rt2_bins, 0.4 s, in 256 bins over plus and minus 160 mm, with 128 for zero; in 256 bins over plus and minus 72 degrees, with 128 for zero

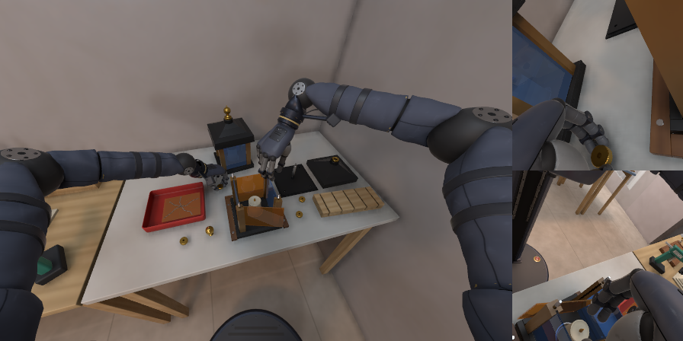R 493 -55 224, -2 1 -100, -72 70 2, 26, tips 15 26 124, 24 67 125, 6 68 125, -10 40 66, -21 39 59. L 615 156 14, 0 1 -100, -77 63 0, 17, tips 15 -31 124, 24 -63 125, 6 -63 124, -10 -43 55, -22 -42 51. Base. Head 0 45. Camera 132 0 590, 71 0 -70, 0 -100 0

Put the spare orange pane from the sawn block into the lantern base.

0 166 104 120 128 128 69 187 128 128 128 128 128 128 128 128 128 128 128 128 128 128 128 128 128 128 128 128 128 249 128 128 128 128 128 128 128 128 128 128 128 128 128 128 128 128 128 128 128 128
